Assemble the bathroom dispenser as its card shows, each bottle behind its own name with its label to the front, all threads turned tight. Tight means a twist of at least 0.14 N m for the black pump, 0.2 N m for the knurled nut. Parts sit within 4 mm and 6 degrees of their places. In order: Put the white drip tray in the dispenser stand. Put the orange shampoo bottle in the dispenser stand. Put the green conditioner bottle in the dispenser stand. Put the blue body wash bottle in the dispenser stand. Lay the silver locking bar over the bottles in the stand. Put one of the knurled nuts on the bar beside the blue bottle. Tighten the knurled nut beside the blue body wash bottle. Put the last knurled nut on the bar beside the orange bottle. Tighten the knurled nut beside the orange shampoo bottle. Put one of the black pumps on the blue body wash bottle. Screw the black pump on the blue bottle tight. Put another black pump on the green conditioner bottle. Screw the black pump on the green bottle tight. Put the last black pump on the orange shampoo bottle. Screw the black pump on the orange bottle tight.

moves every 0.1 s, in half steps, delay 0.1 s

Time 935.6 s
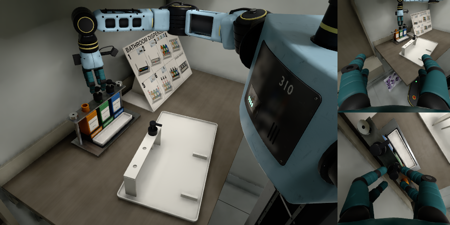C539 R441613420501600500550499413027t519479631i519521631m481521631r481478631e513560444 L501582257457536583590508543112t519566631i519434631m481434631r481566631e588599233

R503546500t500505500i500495500m500495500r500505500
R503528500t500505500i500495500m500495500r500505500
Rt500504501i500497501m500497501r500503501
Rt500505500i500496500m500496500r500504500
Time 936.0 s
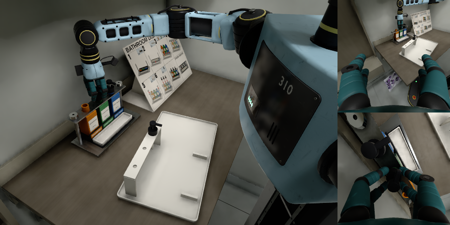C539 R441621420501600500552499415017t519483631i519517631m481517631r481483631e513561443 L501582257457536583590508543112t519566631i519434631m481434631r481566631e588599233

Rt500505500i500495500m500495500r500505500
Rt500501500i500495500m500495500r500505500
Ri500495500m500501500r500505500
Ri500494500m500501500r500506500
Ri500493499r500506499
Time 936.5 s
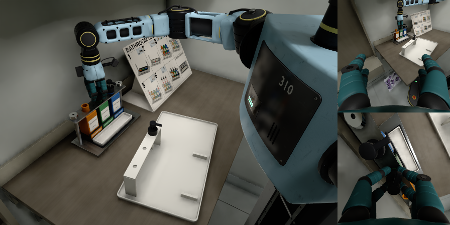C539 R441622420500600500552500415011t519486632i519513632m481513632r481487632e513561443 L501582257457536583590508543112t519566631i519434631m481434631r481566631e588599233

Ri500492499r500507499
Rt500502499i500493498m500498499
Rt500507497i500489495m500491496r500510495
Rt500511495i500482491m500484493r500517491
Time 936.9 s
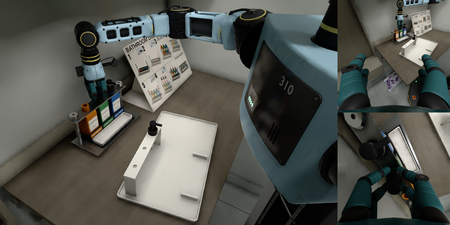C539 R441622420500600500552500415010t519486632i519512633m481514631r481489633e513561443 L501582257457536583590508543112t519566631i519434631m481434631r481566631e588599233

Rt500513494i500477488m500480491r500522488
R503498500501508501500m500483492
R503498500501550501500
R501500501500598500500t499507498i500485493m500490496r500515493
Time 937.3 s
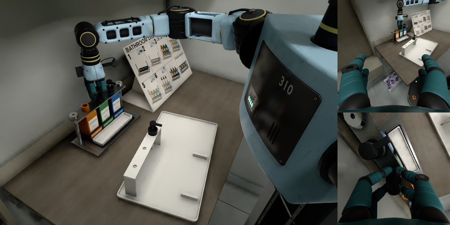C539 R441622420500600500552500414004t519490630i519510632m481510630r481491631e513561443 L501582257457536583590508543112t519566631i519434631m481434631r481566631e588599233

R501500501500634500500
R500500500500650500500t499508497i500483492m500488495r500517492
R501502499500654500500t500510496i500481491m500485494r500519491
R501502499501656501500t500511495i500479489m500483492r500520489e499502499
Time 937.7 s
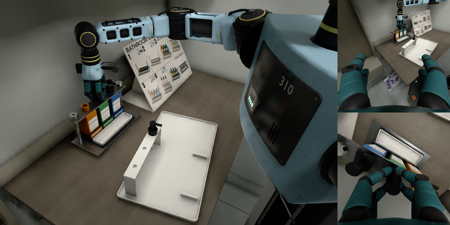C539 R441622420501600500491500400005t519489630i519510631m481511630r481490631e513562443 L501582257457536583590508543112t519566631i519434631m481434631r481566631e588599233

R503502500501658501500
R501500501501658501500r500520490
R501500501499658501500i500479490
R501500501499658501500
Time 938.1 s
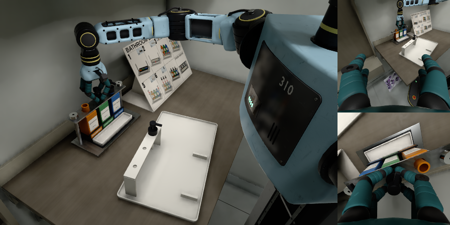C539 R441622420500600500417500444004t519490630i519510631m481510630r481491631e513563443 L501582257457536583590508543112t519566631i519434631m481434631r481566631e588599233

R503500500499658501500e500502500
R503500500500658500500
R501500499500658500500
R501500499501656501500
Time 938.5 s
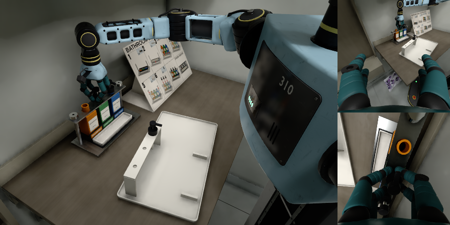C539 R441622420500600500404500529004t519490630i519510632m481510630r481491631e514564443 L501582257457536583590508543112t519566631i519434631m481434631r481566631e588599233

R501500499501656501500
R503502500501650501500t499508497i500484493m500488495r500515493
R501500501499608501500t500503499i500494498m500496498r500505498e501500501
R501500501499562501500t500499500i500501500m500501500r500499500
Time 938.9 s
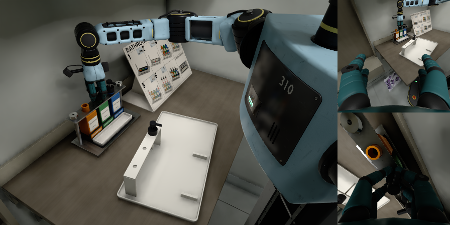C539 R441622420500600500461500592004t519490630i519510632m481510630r481491631e514565443 L501582257457536583590508543112t519566631i519434631m481434631r481566631e588599233

Rt500497500i500503500m500503500r500497500
Rt500495500i500504500m500505500r500496500
Rt499494500i500507499m500506500r500493499
Rt499493501i500507499m500507501r500493500
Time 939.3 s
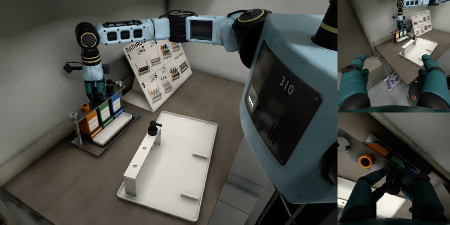C539 R441622420500600500487500599010t520487630i519513632m481513630r481488631e514565443 L501582257457536583590508543112t519566631i519434631m481434631r481566631e588599233

Rt499497501m500503501r500493500
Rt500500501i500501500r500497500
Ri500499500m500499500r500501500
Rt500501500
